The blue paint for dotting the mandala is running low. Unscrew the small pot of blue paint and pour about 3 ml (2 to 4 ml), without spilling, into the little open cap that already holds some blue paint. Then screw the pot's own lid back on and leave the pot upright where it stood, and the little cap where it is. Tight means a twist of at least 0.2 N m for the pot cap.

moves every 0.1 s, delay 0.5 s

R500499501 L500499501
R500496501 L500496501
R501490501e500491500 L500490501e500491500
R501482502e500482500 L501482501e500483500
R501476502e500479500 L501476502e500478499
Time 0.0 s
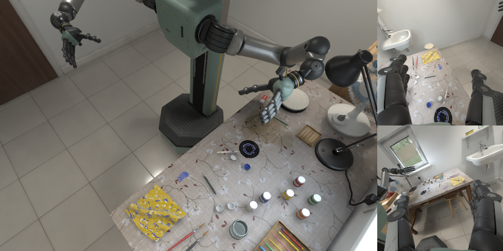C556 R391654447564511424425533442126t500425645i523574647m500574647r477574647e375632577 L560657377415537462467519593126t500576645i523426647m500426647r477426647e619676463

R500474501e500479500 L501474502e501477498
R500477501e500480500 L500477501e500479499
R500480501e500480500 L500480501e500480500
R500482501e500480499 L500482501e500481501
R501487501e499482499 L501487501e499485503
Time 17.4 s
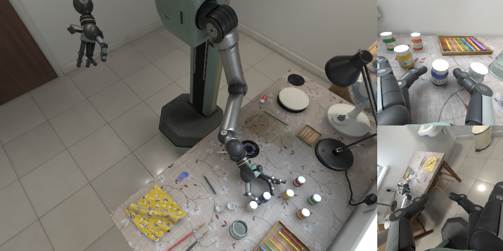C556 R408658436525559423416553514040t500468645i523602630m500527646r477602630e378599566 L582735317551531419415500447053t500536645i523399631m500466647r477399631e566714449

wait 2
L500500502t500497500i500498498m500503500r500498498
L500501503t500493500m500507500
L500501503t500490500m500510500
L500500502t500488500m500512500
Lt500488500m500512500
L501500501501500501500t500497500i500498498m500502500r500498498
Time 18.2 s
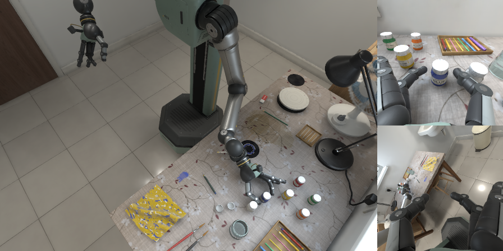C556 R408658437525559423416553514042t500469645i523601630m500529646r477601630e378599566 L582735317551531419415500447053t500536645i523399631m500466647r477399631e566714449

Lt500496499i500499499m500507498r500499499
L501499501500500500500t500492497i500502501m500514495r500502501
Lt500488495i500505504m500520492r500505504
Li500506505m500519493r500506505
Lt500486496i500505504m500520493r500505504
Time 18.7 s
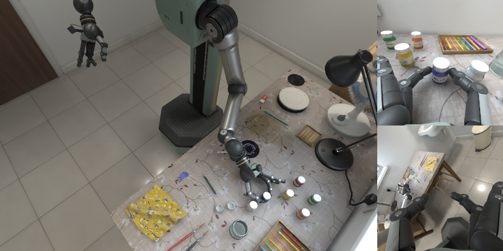C556 R408658437525559423416553514042t500469645i523601630m500529646r477601630e378599566 L582736317550531419415500447032t500526645i523400631m500476647r477400631e566714449

Li500503502r500504503
Li500503502r500504503
Lt500487496
Li500503502r500504502
hold
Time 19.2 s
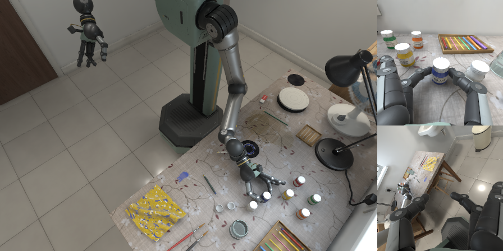C556 R408658437525559423416553514042t500469645i523601630m500529646r477601630e378599566 L582736317550531420415500447029t500525644i523406637m500478646r477406636e566714449

hold
R508508496509506499500 L498485503r500506504e505499499
R517519489518514498500 L496470506e508498501
R527528482526521498500e513476427 L491460512500502500500r500507504e509498506
R531533480531525498500r500502498e518488407 L484458518500505500500r500503501e510498512
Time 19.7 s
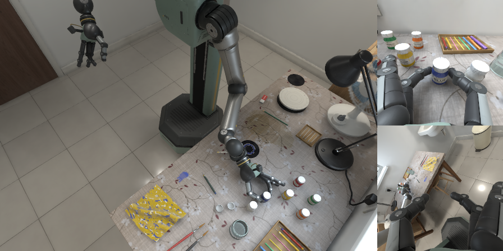C556 R408658437525559423416553514042t500469645i523601630m500529646r477601630e378599566 L582736318551531420415500447029t500524645i523411640m500478646r477409639e566714449

R532536479533526497500i500502498e530493400 L473469521500512500500e516496523
R531535480532525497500 L465485520499519500500r500502501e521494533
R529532483530523498500 L460493520499523500500r500504502e525490536
R526529485526521498500 L458495520499525500500e529485533
R519522489519516498500 L456495521499526500500e531481527
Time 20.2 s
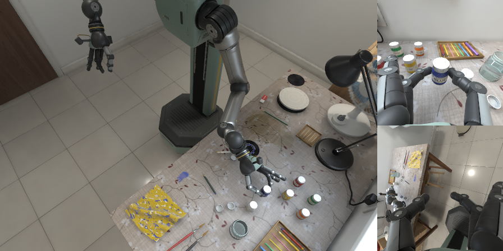C556 R415668432511580441425546548042t500469645i523601631m500529646r477601631e381592548 L578722321548531418414500449029t500524645i523413641m500478646r477416643e569713451

R511514494512510499500 L455496521500526500500e531479519
R506507498507506500500 L453495522500527500500e530477512
R503504499504503500500 L453496523500527501500r500502500e529476505
R502501500 L452497526500527501500e527477500
L450498529500527500500e523478496
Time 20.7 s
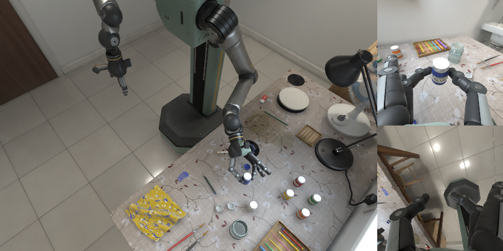C556 R430687422500599490458509590042t500469645i523601631m500529646r477601631e403592500 L557716331515531406401500484029t500524645i523413641m500478646r477420645e580709467

R500499501 L449498531500527500500e519480491
L447497532500527501500e517482486
L447497533500527501500e514485480
L447497533500527500500e511487474
L447497533500527500500e508489468
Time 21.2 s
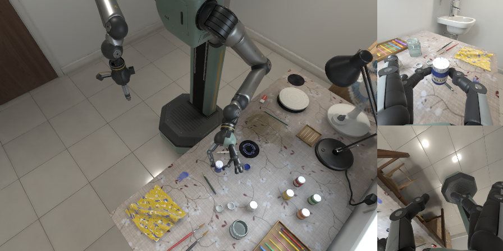C556 R432690421500600500466500594042t500469645i523601631m500529646r477601631e412596490 L531714344469531410405500532029t500524645i523413641m500478646r477423645e596697473

L448497533500526500500e504491464
L451497537500526500500
L456496540500526500500
L459496543500526500500
L461497546500527500500
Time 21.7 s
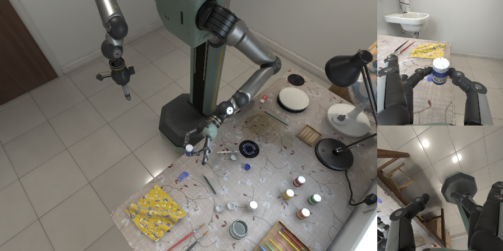C556 R432690420500600500466500594042t500469645i523601631m500529646r477601631e412596490 L501713361430531435432500573029t500524645i523413641m500478646r477423645e604689465

L461497547500527500500e490492457
L461496547500526500500e485493453
L462496547500526500500
L462496545500525500500
L463496538500521500500
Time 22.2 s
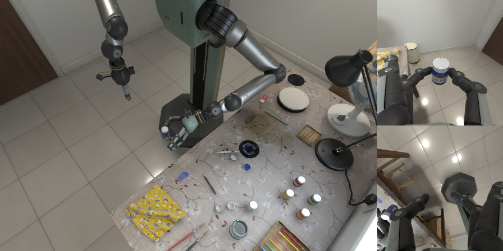C556 R432690420500600500465500594042t500469645i523601631m500529646r477601631e412596490 L476712383408531475474500596029t500524645i523413641m500478646r477423645e604685447

L463497531500515500500
L465497523500509500500
L467497517
L473497511
L479497508
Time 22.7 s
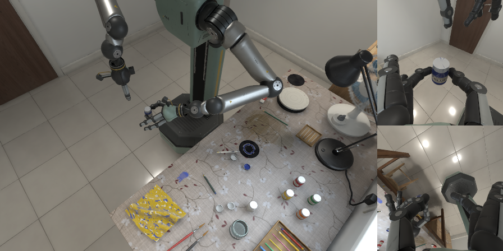C556 R432690420500600500465500594042t500469645i523601631m500529646r477601631e412596490 L454710409407531519520500598029t500524645i523413641m500478646r477423645e594683424

L487498505
L492499504
hold
hold
L500498501
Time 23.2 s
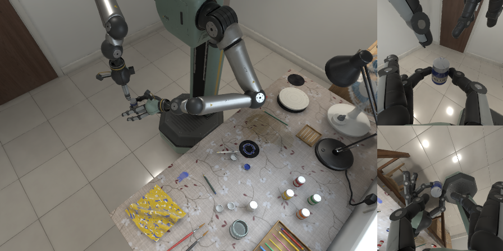C556 R432690420500600500465500594042t500469645i523601631m500529646r477601631e412596490 L437709418409531529531500595029t500524645i523413641m500478646r477423645e576692415

hold
hold
hold
hold
hold
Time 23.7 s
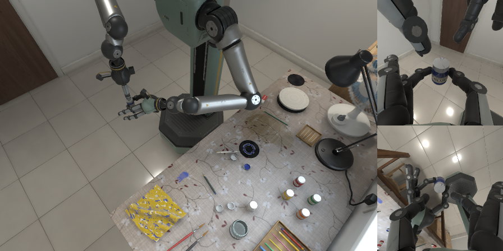C556 R432690420500600500465500594042t500469645i523601631m500529646r477601631e412596490 L434709419409531529531500595029t500524645i523413641m500478646r477423645e572694415

hold
L500500502
hold
L500499502
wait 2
R500508501
R500517501
R500518501
R500515502
R500512502
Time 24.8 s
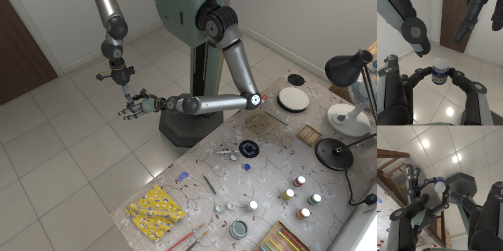C556 R432690420500600500465500594042t500469645i523601631m500529646r477601631e412596490 L434709420409531529531500595029t500524645i523413641m500478646r477423645e572694415

R501510502
R501508501
R500505501
hold
hold
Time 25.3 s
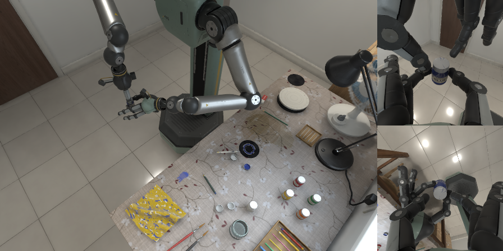C556 R432698420500600500465500594042t500469645i523601631m500529646r477601631e411600488 L434709420409531529531500595029t500524645i523413641m500478646r477423645e572694415

Lt500486495m500519494
hold
hold
hold
hold
R500499502500485500500 Lt500480492i500499499m500530487r500498499
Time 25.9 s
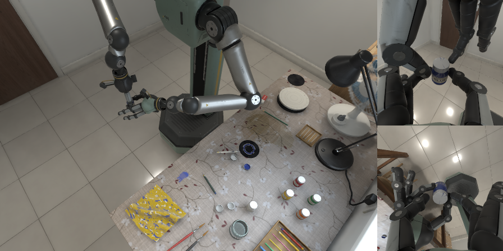C556 R432702420500600500465500594042t500469645i523601631m500529646r477601631e410602487 L434709420409531529531500595029t500524645i523413641m500478646r477423645e572694415

R500499501500471500500 Lt500473488m500540479
R500499501500470500500 Li500501500m500541479r500499500
R500499502500475500500 Lt500473488i500503502
R499499502499486500500 Li500504502r500501501
Li500504502
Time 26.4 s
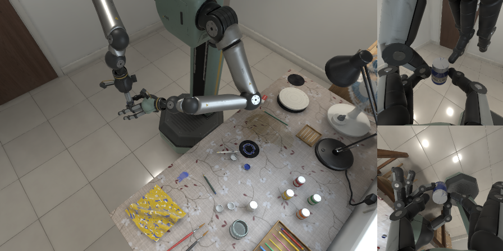C556 R432702420500600500465500594042t500469645i523601631m500529646r477601631e410602487 L434709420409531529531500595029t500524644i523413641m500477646r477423645e572694415

hold
Li500503501
R501499501500500500500t500501500i500502498m500499500r500502498
Rt500505500m500495500 Li500503501
Rt500508500m500492500 Li500503501
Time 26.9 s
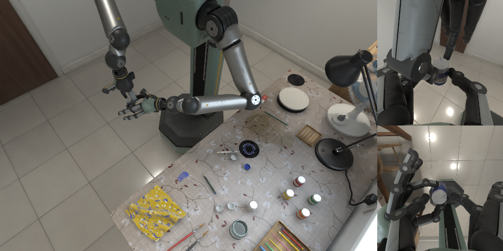C556 R432702420500600500428500569042t500469645i523601631m500529646r477601631e413599488 L434709420409531529531500595027t500523644i523414642m500478646r477421644e572694415

Rt500511500m500489500r500502498
Rt500511500m500489500
Rt500503500i500502498m500495499r500502498
Rt500511496i500499500m500481492r500500499
Rt500521490i500497503m500467482r500497502
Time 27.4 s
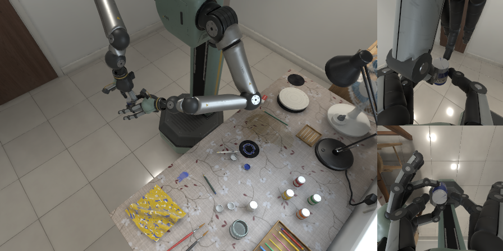C556 R432702420500600500428500569041t500470645i523601631m500528646r477601631e413599488 L434709420409531529531500595027t500523644i523420644m500478646r477422645e572694415

Rt500526487i500495504m500462478r500495504
Ri500494504r500495504
Rt500527487i500494504m500461478r500496503
Ri500493504r500497502
Ri500493504
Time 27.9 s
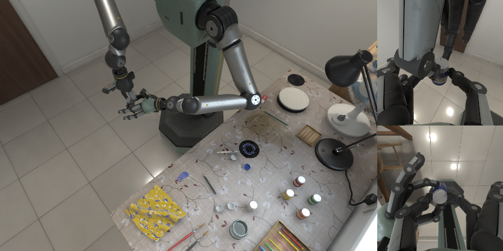C556 R432701420500600500428500569025t500477645i523599632m500520647r477599632e413599488 L434709420409531529531500595027t500523644i523422645m500478646r477422645e572694415

R500499502500499500500t500526488i500493504
R500499502500495500500i500493504r500498501
R500499501500490500500i500493504r500497502
R500499501500486500500
R500498502500484500500i500496502r500497502
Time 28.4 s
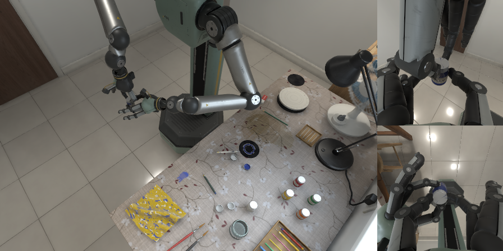C556 R432702420500600500428500569023t500479644i523591638m500519646r477591639e413599488 L434709420409531529531500595027t500523644i523422645m500478646r477422645e572694415

R500498502499482500500r500499501
R500499501499482500500
R500499501500481500500
R501498501500479500500i500499500r500502499 Lt500472487m500538481
R500498501499475500500
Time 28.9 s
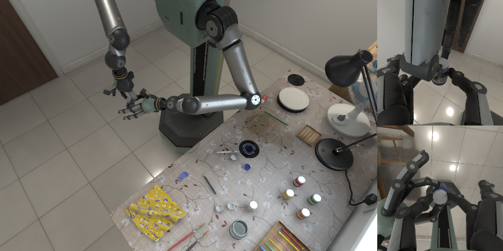C556 R432702420500600500419500559023t500479644i523581644m500519646r477587641e414598487 L434709420409531529530500595027t500523644i523422645m500478646r477422645e572694415

R500499501499472500500
R500499501500471500500e504498499
R500498501500474500500
R500499501500484500500 L500499501500501500500
hold
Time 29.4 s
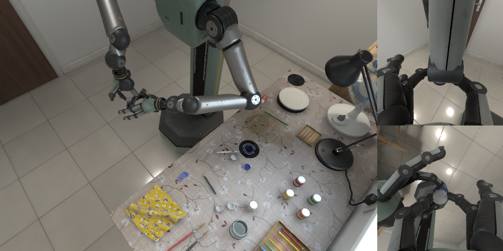C556 R432702420500600500404500528023t500479644i523579645m500519646r477587641e416595488 L434709419409531528530500596027t500524645i523422645m500480645r477422645e572694415

hold
Rt500520492m500469485
Rt500507498m500489497
R500498501t500499500m500500501r500501500
Rm500501500
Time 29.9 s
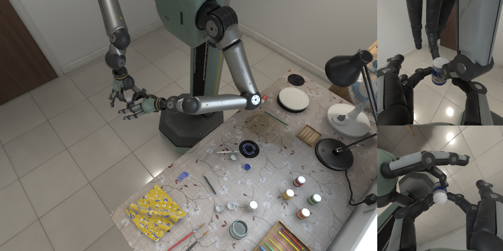C556 R432701420500600500401500483023t500479644i523578645m500519646r477588641e418593488 L434709420409531529531500595027t500524644i523422645m500479646r477422645e572694415

hold
Rt500499500m500500499
Rt500498499m500502499r500499501
Rt500496499m500503499
hold
Rt500498500i500503499m500502500r500502499
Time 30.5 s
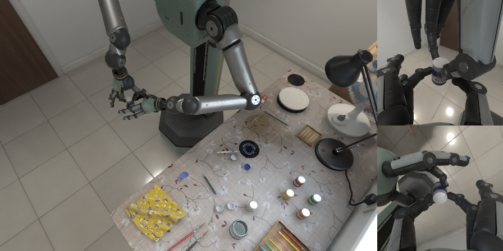C556 R432701420500600500402500483027t500477644i523578645m500521647r477587641e418593488 L434709420410531529531500595027t500523644i523422645m500479646r477422645e572694415

Rt500499501i500513493m500502501r500507495
Ri500517491r500509493
Rt500499501i500516490r500507495
R500499502i500512491r500511491
R500499502500502500500i500505496
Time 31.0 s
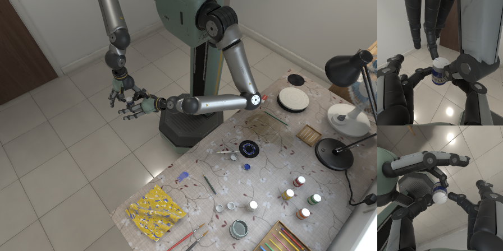C556 R432701420500600500402500483032t500474644i523578645m500524646r477587641e418593488 L434709420410531529531500595027t500523644i523422645m500479646r477422645e572694415

R500498502500515500500r500507494
R500498502500530500500r500507494
R500499501500541500500i500504496
R500499501500547500500i500504496r500504496
R500499502500550500500r500502498
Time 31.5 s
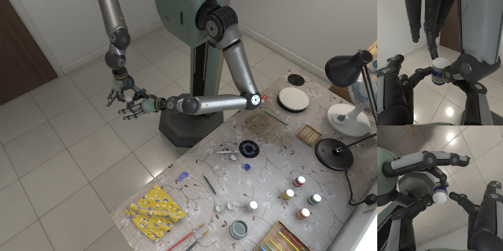C556 R432701420500600500402500483036t500472645i523595636m500526647r477594637e418593488 L434709420410531529531500595027t500523644i523422645m500479646r477422645e572694415

R500499502500551500500
R500500502500551500500
R500500502500550500500
R500501502500546501500
R500501502501540501500
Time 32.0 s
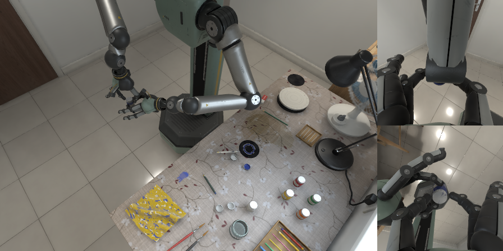C556 R432701420500600500408500540036t500472645i523598633m500526647r477602630e414597488 L434709420410531529531500595027t500523644i523422645m500479646r477422645e572694415

R501500501500524500500
R501499501500508500500
hold
hold
Rt500501500m500498500
